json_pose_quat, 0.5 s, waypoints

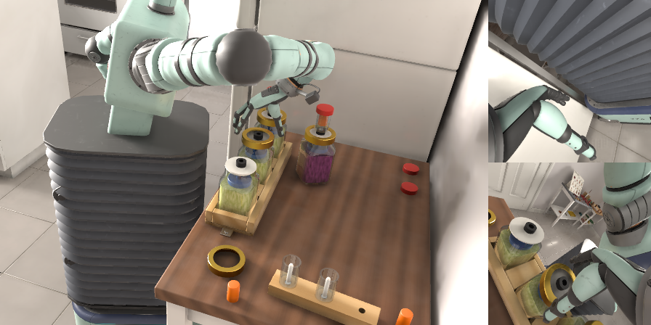R 309 -252 975, -1 0 -100, -100 6 1, 81, tips 13 -11 103, 18 90 104, 3 90 105. L 53 285 513, 0 0 -100, -65 76 0, 81, tips 13 10 103, 18 -89 104, 3 -89 105. Base. Camera 183 -1212 1521, 9 83 -55, 100 -5 8
{"right": {"position": [0.309, -0.252, 0.975], "rotation": [0.004, 0.684, -0.730, -0.002], "gripper": 0.081, "thumb": [0.013, -0.011, 0.103], "index": [0.018, 0.090, 0.104], "middle": [0.003, 0.090, 0.105]}, "left": {"position": [0.053, 0.285, 0.513], "rotation": [0.000, 0.344, -0.939, 0.000], "gripper": 0.081, "thumb": [0.013, 0.010, 0.103], "index": [0.018, -0.089, 0.104], "middle": [0.003, -0.089, 0.105]}, "base": [0.000, 0.000, 0.000]}

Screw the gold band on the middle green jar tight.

{"right": {"position": [0.310, -0.250, 0.972], "rotation": [0.001, 0.949, -0.314, 0.000], "thumb": [0.013, -0.010, 0.103], "index": [0.018, 0.091, 0.104]}, "left": {"position": [0.053, 0.286, 0.513], "rotation": [0.001, 0.346, -0.938, 0.002]}}
